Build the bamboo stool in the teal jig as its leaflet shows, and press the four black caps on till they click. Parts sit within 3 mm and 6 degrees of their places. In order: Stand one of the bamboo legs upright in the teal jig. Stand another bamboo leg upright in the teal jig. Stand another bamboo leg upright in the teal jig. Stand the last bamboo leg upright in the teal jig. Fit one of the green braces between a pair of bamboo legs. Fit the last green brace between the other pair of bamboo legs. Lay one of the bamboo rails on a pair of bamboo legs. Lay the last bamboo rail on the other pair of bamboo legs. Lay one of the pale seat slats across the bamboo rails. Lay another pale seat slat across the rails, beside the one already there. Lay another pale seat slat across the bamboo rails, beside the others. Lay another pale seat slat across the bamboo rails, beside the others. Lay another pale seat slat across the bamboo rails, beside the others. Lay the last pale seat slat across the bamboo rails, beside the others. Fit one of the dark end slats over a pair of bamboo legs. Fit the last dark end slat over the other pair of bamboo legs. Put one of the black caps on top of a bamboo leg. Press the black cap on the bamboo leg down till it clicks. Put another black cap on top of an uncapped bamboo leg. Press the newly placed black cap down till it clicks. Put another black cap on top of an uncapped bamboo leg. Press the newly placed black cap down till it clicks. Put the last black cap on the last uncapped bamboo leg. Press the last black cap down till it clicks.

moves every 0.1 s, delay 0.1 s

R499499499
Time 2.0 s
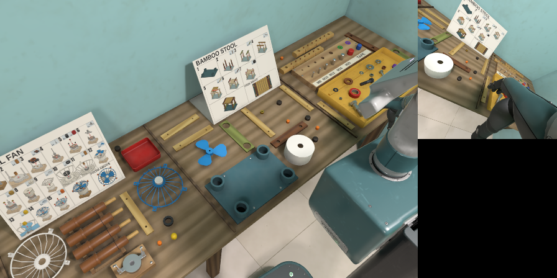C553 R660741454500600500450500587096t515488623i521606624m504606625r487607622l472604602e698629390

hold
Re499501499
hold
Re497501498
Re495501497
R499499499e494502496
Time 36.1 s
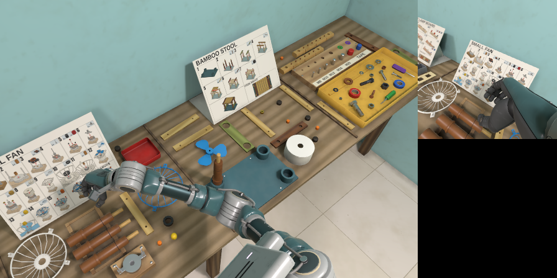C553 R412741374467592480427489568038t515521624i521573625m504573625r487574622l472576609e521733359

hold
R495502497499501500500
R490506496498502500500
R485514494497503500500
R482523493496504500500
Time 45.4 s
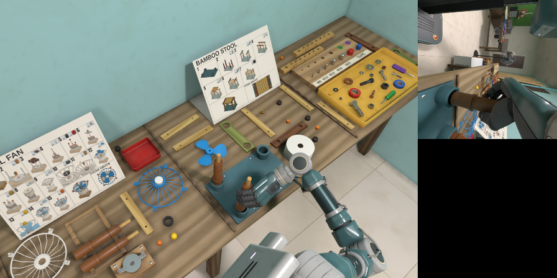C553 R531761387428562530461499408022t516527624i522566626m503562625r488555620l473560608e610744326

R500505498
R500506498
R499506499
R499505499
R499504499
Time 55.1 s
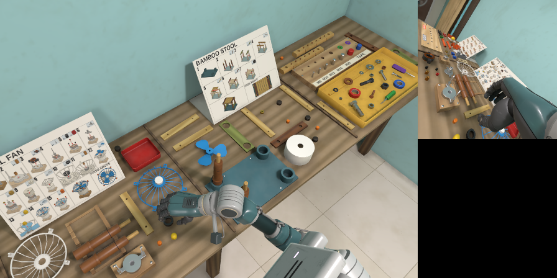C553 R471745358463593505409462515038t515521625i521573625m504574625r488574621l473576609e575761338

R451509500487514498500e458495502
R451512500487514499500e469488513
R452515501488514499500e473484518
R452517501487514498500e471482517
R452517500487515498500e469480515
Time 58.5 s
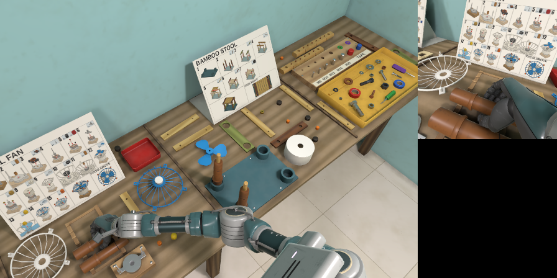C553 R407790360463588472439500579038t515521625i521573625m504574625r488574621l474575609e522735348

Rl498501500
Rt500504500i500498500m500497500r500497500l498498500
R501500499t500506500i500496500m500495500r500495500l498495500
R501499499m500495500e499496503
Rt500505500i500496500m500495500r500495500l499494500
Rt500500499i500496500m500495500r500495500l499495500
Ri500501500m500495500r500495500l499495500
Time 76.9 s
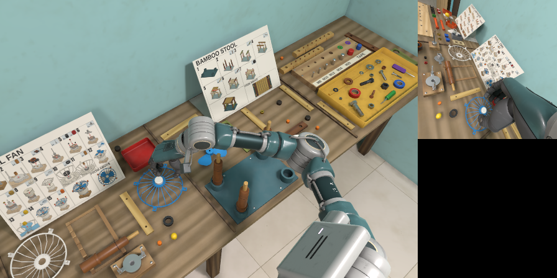C553 R468724386498600493403500524038t514521624i521573626m504574626r488574621l473576609e572702388

R456508467492514502500
R456508467492514503500e461505488
R457511468492514503500
R459515470492514503500
R462522472491514503500
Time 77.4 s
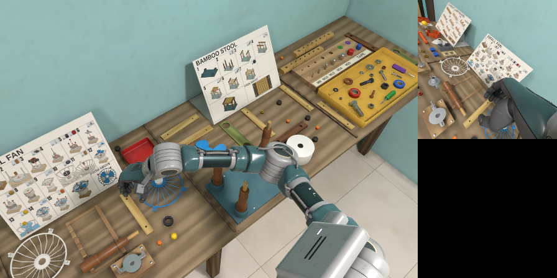C553 R444730369491597479412502548038t514521624i521573626m504574626r488574621l473576609e551705382

R466529474491514503500
R470537477492514502500
R472541479492514502500e479522478
R473544479492514503500e481522477
R474545480492514503500
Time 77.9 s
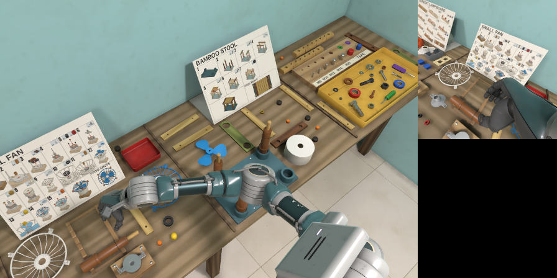C553 R426748356480592467427508568038t514521624i521573626m504574626r488574621l473576609e536715371

R478546483493512502500
R482547486495509502500e487517478
R489545490497506501500e491505488
R495539494498504501500e493499494
R498528498e495496498
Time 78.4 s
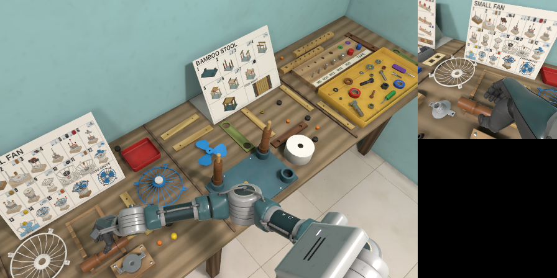C553 R416774349471588462440514579038t514521624i521573626m504574626r488574621l473576609e528724359

R500518500e496495500
R501508500e498496501
hold
hold
hold
hold
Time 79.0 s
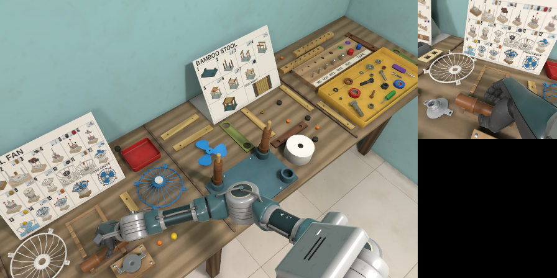C553 R416779349470588462440514579038t514521624i521573626m504574626r488574621l473576609e527723360

hold
R501500500
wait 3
R501507499
R500514500
R500520500
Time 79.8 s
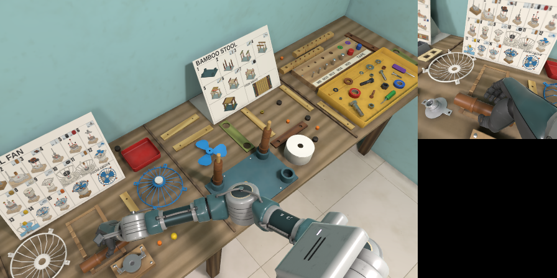C553 R416781349470588462440514579038t514521624i521573626m504574626r488574621l473576609e527723360

R500523499500501500500
R500519499
R500511499
R501507499
Rl497501500
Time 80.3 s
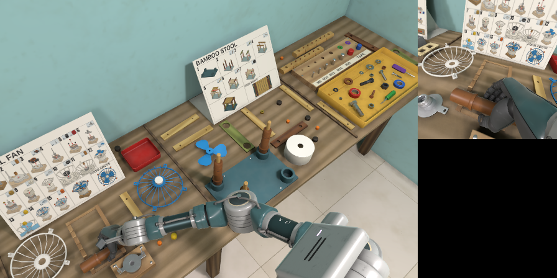C553 R415789349470588463441514579038t514521624i521573626m504574626r488574621l475575609e526727356

Rr499500501l496501500
Rl495502500
Rt501503500i500496500m500497500r499499501l496498500
R502502499t501505500i500494500m500494500r499496501l497494500
R502500499i500494500l499494500
Rt500505500i500494500m500494500r499495500l499494500
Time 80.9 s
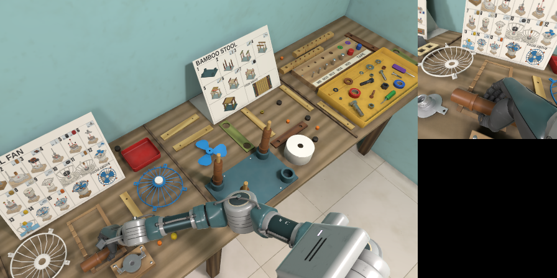C553 R415789350470588463441513580033t515523624i521570626m504571626r488573621l473573609e526727355

Rt500499500i500499500m500494500r500495500l499495500
Rt500499500m500494500r500495500l499495500
Rt500508498i500494498m500498499r500493500l499495500
Rt502523494i500488497m500497498
Rt503534488i499482494m500494496r500498501l499499501
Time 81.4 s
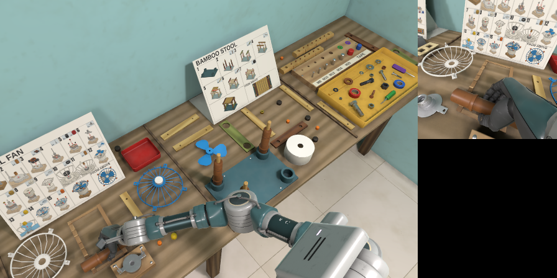C553 R415789349470588462441514580028t515523625i521567626m504564626r487564622l473565609e526727356

R501499499t503535487i499481494m501492497r500498500l499500500
R501496499i499480493m501491496r501495498
R500492500r501493497l500498500
R500481500t502526491i499483495m500493497r500495498l500499500
R501471499t501523493i499485496m500494498r500498499l500499500e501486511
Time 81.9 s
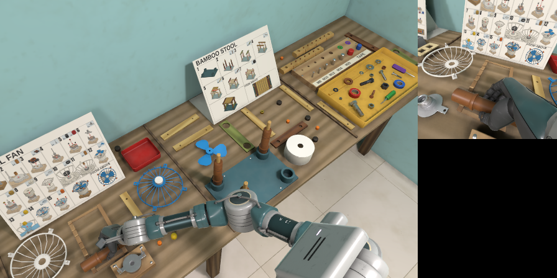C553 R415787350470588462441514580025t516526624i521567626m504565625r488561621l473563609e527726357

R501460499t502525492i499484495l500499500e501481514
R501452498501498500500t502528490i500482494m501493497r501498499e500474516
R503447497502496499500t502531488i500480493m501491497l500499500e500470516
R505446496504494499500t502533487i500479493r500497499l500498500e500469515
R507446494506491499500e501468514
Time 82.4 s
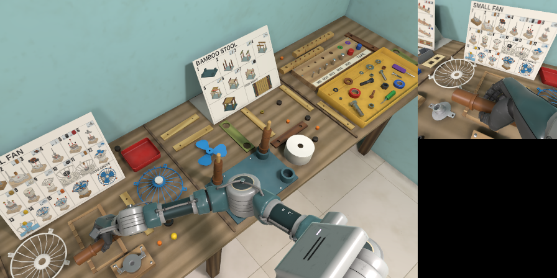C553 R416767349471588463439513578025t516526624i521567626m504565625r488561621l473563609e527716364

R509447494507488498500e501463514
R510446493508486497500e500462511
R511446492509485497500e500465508
R511446491509485497500e502468506
R511447491509485498500e501468504
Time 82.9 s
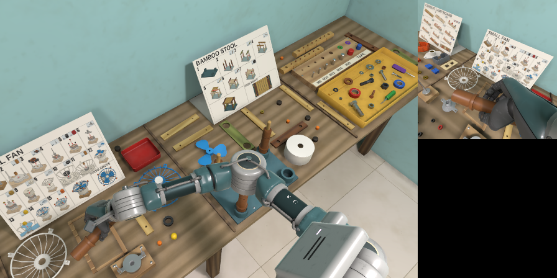C553 R421738346482594470424506565024t516527624i522567626m504565625r487561621l472562609e528697371

R512448491509485498500
R514449490509485497500
R519455487509485497500
R525460484509485497500e509473504
R532467481509486497500e513476506
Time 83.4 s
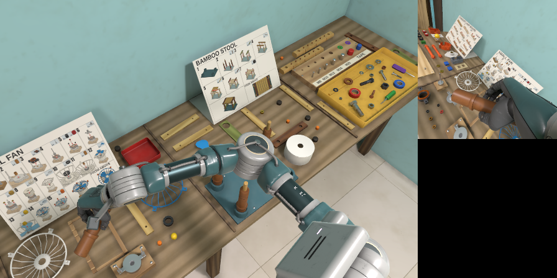C553 R429711342493598483409500541024t516527624i522567626m504565625r487561621l472562609e530680373

R537472478509486498500l502499499e515479507
R536478478508487498500
R531483481507489498500
R522489486504492498500
R514492491502495499500l500501500
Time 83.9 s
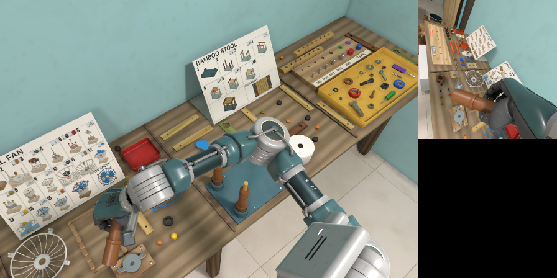C553 R447697332499600498402499518024t516527624i522567626m504565625r487561621l474562609e537669376

R506496495501498499500
hold
R500500498
hold
hold
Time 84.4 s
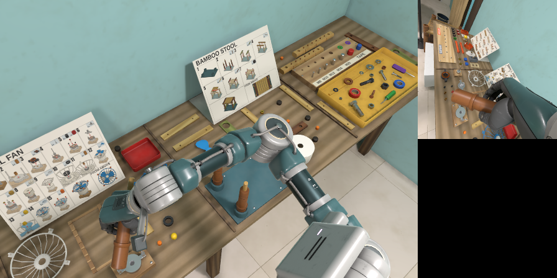C553 R451695330500600500401500514024t516527624i522567626m504565625r487561621l473563609e538668376

Re493516499
Re487532498
R499500498e485537496
Re484538493
hold
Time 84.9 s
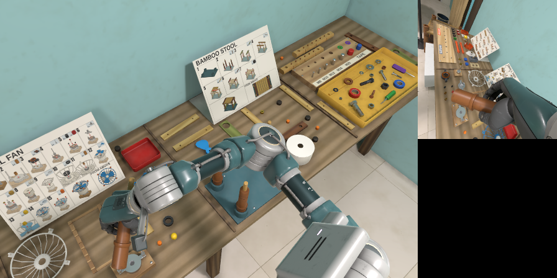C553 R451695330500600500401500514024t516527624i522567626m505565625r487561621l473563609e534678376

hold
R501499499
hold
hold
hold
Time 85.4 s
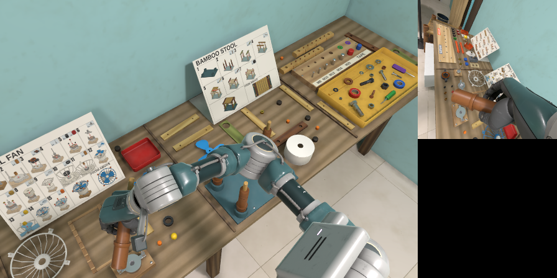C553 R451695330500600500401500514024t516527624i522567626m505565625r487561621l473563609e531684374

B500499500
B500492501
B499480502
B499471503
B499472503
B500482501
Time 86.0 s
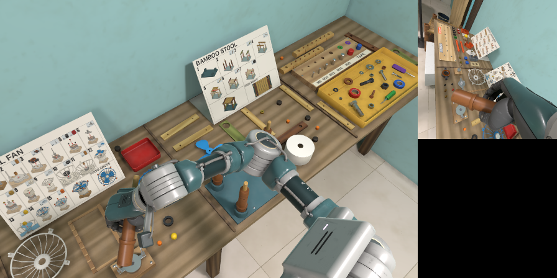C553 R455695333501600500401501513024t516527624i522567626m505565625r487561621l473563609e537684378

hold
hold
hold
hold
hold
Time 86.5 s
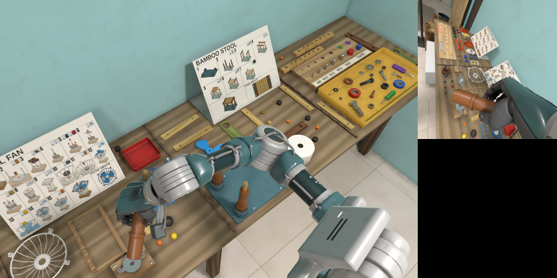C553 R458695335501600500401501513024t516527624i522567626m505565625r487561621l473563609e539684380

hold
hold
hold
hold
Re505489503
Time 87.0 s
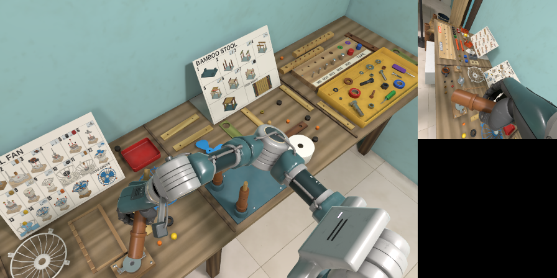C553 R459695336500600500401500513024t516527624i522567626m505565625r487561621l473563609e540684381

Re510474505
Re515465506
Re517461504
Re517459501
R500500499i498478492r501497499l499499500e515460497
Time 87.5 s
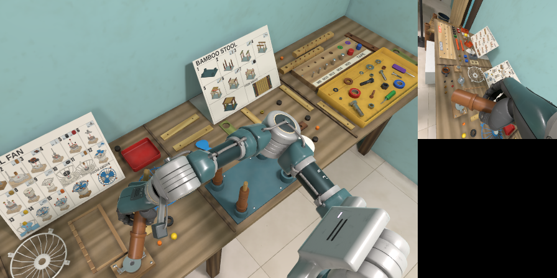C553 R459695336500600500401500513024t516527624i522567626m505565625r487561621l473563609e547666383

Re514461494
Re513461491
R501499498e512462488
R502500499501500500500e511468488
R506500503502499500500e511482495
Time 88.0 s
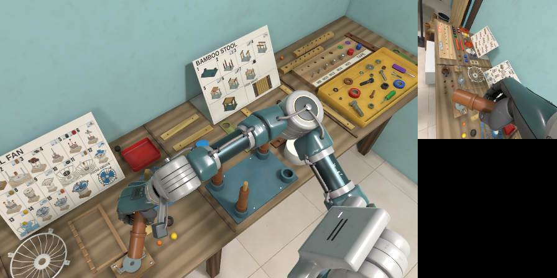C553 R459695336500600500401500513024t516527624i521567626m504565625r488561621l472562609e553648379

R513501508503497501500e516495505
R523502515504495502500e526502513
R533503521506494502500e536504518
R541503527508492503500e545507520
R545504529510491503500e552510519
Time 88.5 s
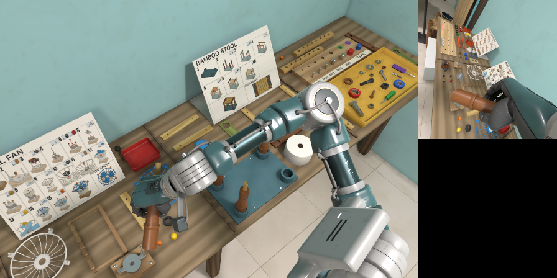C553 R469696343497600506400497507024t516527624i521567626m504565625r488561621l472562609e565644382

R546505530510491503500e556514516
R545505530510491503500e558517513
R545505530510491503500e560519509
R545505530510491503500e562524505
R545505530510491503500e564527499
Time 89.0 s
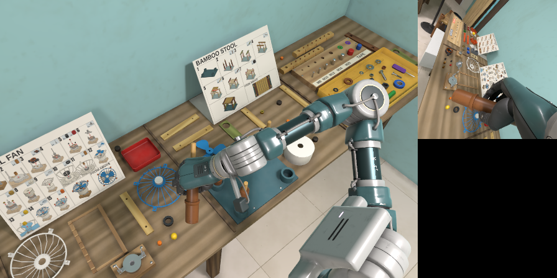C553 R493699360488597523401491489024t516527624i521567626m504565625r488561621l472562609e596652390

R545505530510491503500e565529493
R546505530510491502500e563531487
R546505531510491502500e562534481
R545505531510491503500
R544506530510491503500
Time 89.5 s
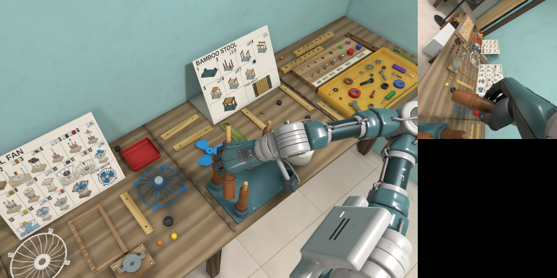C553 R520702380476589539406489468024t516527624i521567626m504565625r488561621l472562609e636672382

R544510530510491503500
R542515529510491503500
R540521528510491503500
R538527526510491502500
R537532525510491502500
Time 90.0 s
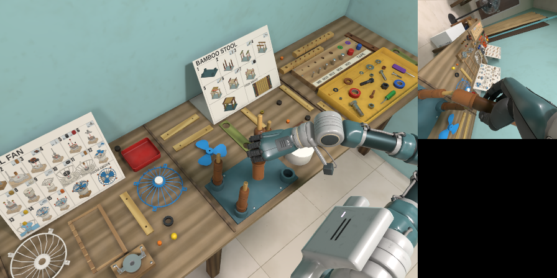C553 R543710396463579549413490451024t516527624i521567626m504565625r488561621l472562609e658688363

R536535524511490503500e519520468
R536536524511491503500e516520471
R536535525510491503500e511518477
R537535525510491502500e508513482
R535535525511491503500e504512488
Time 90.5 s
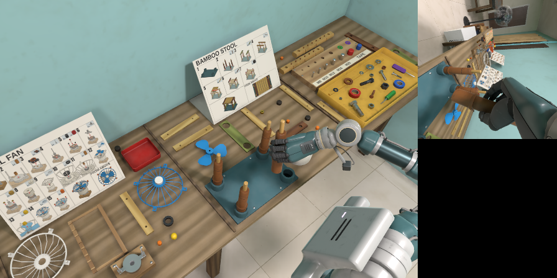C553 R561727409451568555422494438024t516527624i521567626m504565625r488561621l472562609e665696351

R534536523510491503500e501511494
R530536521509492502500e499509499
R524536516507494501500e497508503
R516535511505496501500
R508532505503497500500
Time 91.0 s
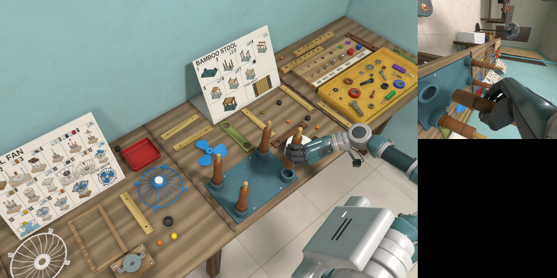C553 R577746421440556557432501427024t516527624i521567626m504565625r488561621l472562609e666701348

R503527501
R501518499
R500511499
hold
Rt502532488m500491497l500499500
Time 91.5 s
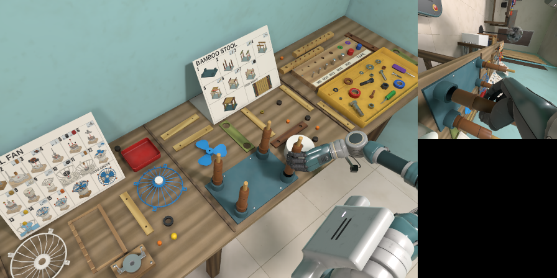C553 R579759423438554556434503425024t516527624i521567626m504565625r488561621l472562609e664702351

hold
R500499498
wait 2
R499499498
hold
R499499498
hold
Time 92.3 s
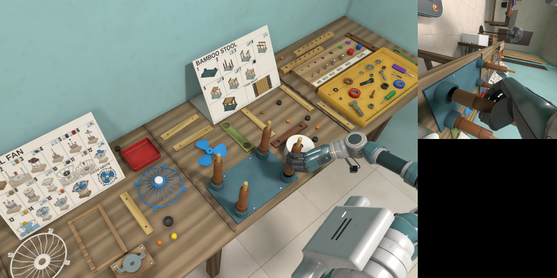C553 R579759423438555557434503425024t516527624i521567626m504565625r488561621l472562609e664702351

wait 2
R499500499
R499502499e499497503
R499504499501500500500e498494506
R499505499e498493506
R500505499e498493506
R500505498e498492506
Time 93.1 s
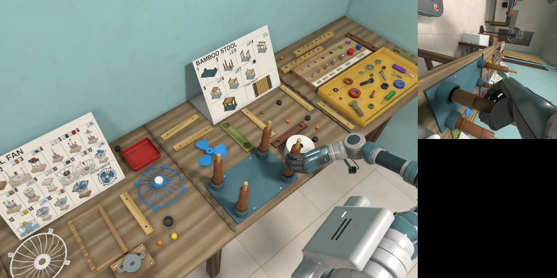C553 R579761423438554557434503425024t516527624i521567626m504565625r488561621l472562609e663700353

R500504498e498494505
R500503498e498495505
R500503498e498498504
Rr500498500l501498500
R499499498
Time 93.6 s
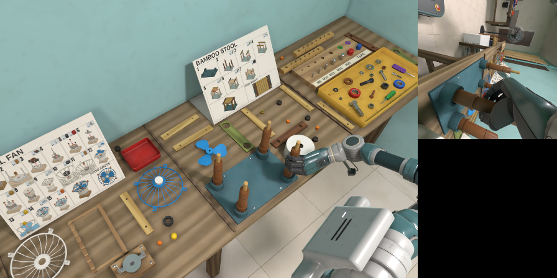C553 R579764423438554557434504425024t515526624i521567626m504565625r488561621l472562609e662697355

hold
Rr500496499l501499500
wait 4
R500500499
R500501499
R499502498e500504500
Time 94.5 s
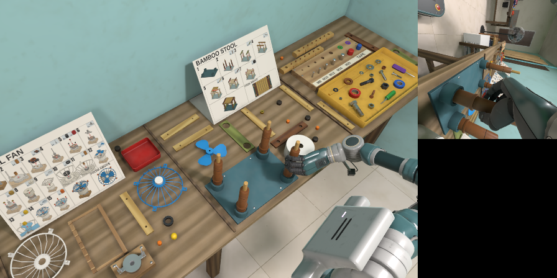C553 R579764423438554557434504425024t515526624i521567626m504565625r487560622l472562609e662697355

R499502498e500505500
R500502498e500505500
R500502498e500504500
R499503498e500504500
R499504499e499506501
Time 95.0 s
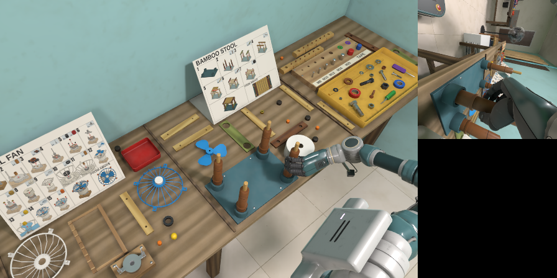C553 R579766423438554557434504425024t515526624i521567626m504565625r487560622l472562610e662699355

R500504499e499504502
R500504498e500505500
R499504498e500506500
R499503498e500505500
R500504498e500505500
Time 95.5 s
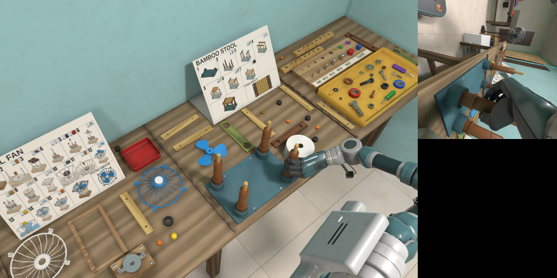C553 R579769423438554557434504425024t515526624i521567626m504565625r487560622l472562610e662702355

R500504498t502532488m500492497r501496499l499499499e500505500
R499504499e499506501
R499503499e499503502
R499503498e500503500
R499503498r500497499l501498500e500504500
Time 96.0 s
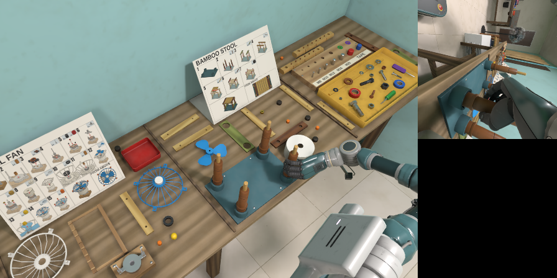C553 R579771423438554557434504425024t515526624i521566625m504565625r488560622l471561609e662704355

R500499499e500499500
Re499497502
hold
Rr501498499l501500500
hold
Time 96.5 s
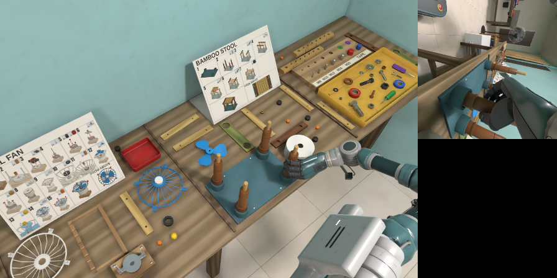C553 R579771423438554557434504425024t515526624i520566625m503565625r487560622l471561609e662704355

Rt502523493i500485495m500495498r500498499
Rt500507499i500495499m500498500r500499500l500499500
Rt500499500i500501500m500501500r499500500l499500500
Rt500499500i500502500m500502500r500501500l500501500
Rt500499500i500502500m500502500r500502500l500503500
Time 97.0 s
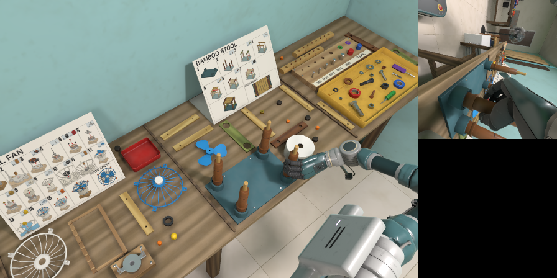C553 R579771423438554557434504425028t514524625i521568626m503565626r487561622l471561609e662704355

Rt500499500i500502500m500503500r500503500l500503500
Rt500495500i500506500m500506500r500509500l500508500
Rt501491500i500509500m500510500r500512500l499512501
Rt501493500i500507500m501509500l500513500
Rt500497500m501505500r500509499l501510500
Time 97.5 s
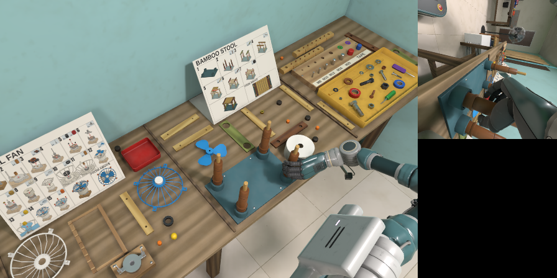C553 R579771423438554557434504425042t515518625i521576626m503574626r487571622l471572610e662704355

hold
hold
Rr500501500
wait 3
Rl501500500
R502497496
R505494493
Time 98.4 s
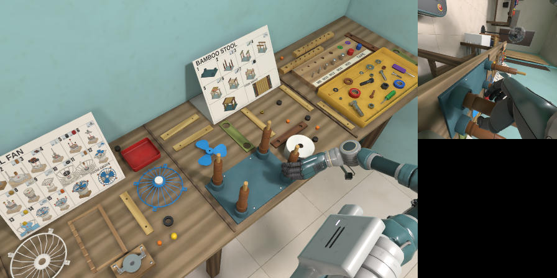C553 R579771423438554557434504425046t515516625i521578626m504577626r487578621l472580610e662704355

R510489489
R514482486
R515474484
R513466484499500499500
R508458489498501498500
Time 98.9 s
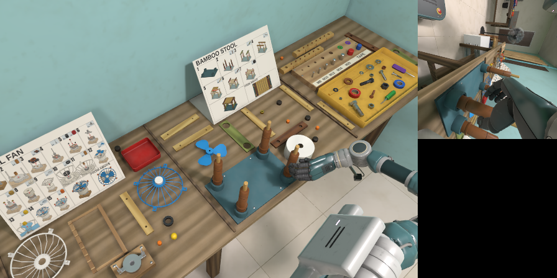C553 R585764418438554557434504425046t515516625i521578626m504577626r487578621l473580610e667706345

R502453494497501497500
R496451498497500497500
R492451500497500498500
R491457501497501498500
R490465500498501498500
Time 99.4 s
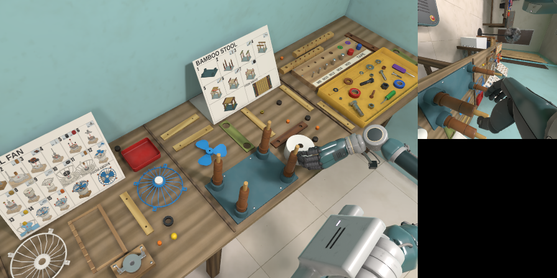C553 R586737415442560555433503426046t515516625i521578626m504577626r487578621l473580610e670702340

R491475500
R493485500499500500500
R496493500
R498497500500500500500
hold
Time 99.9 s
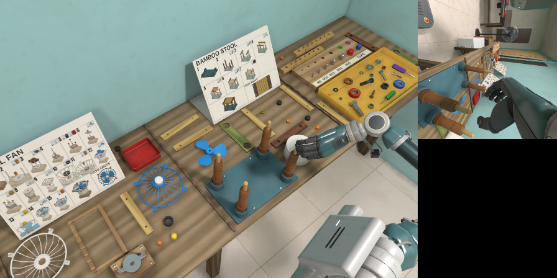C553 R583728415443562554433502426046t515516625i521578626m504577626r487578621l473580610e669701343

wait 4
R500500499
hold
hold
hold
Rt500499500i500501500m500499499
Rt500493501i499508501m500490495r500494498l500499500
Rt500483501i497518501m501477480r501475487l502484497
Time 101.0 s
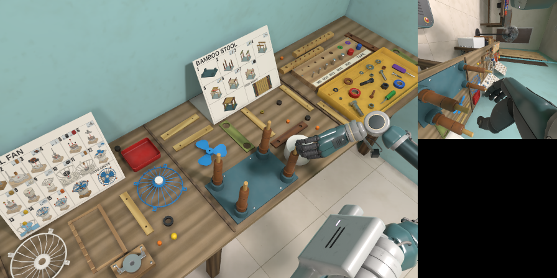C553 R583728415443562554433502426046t515516625i521578626m504576625r487578621l473580610e669701343

Rt500476499i495523499m501471462r502464467l505467483
Rt501479498i496519497m502477461r503470453l506462462
Rm501490471r502488461l504477457
Rr501498478l501493470
Rm500500493l500500488
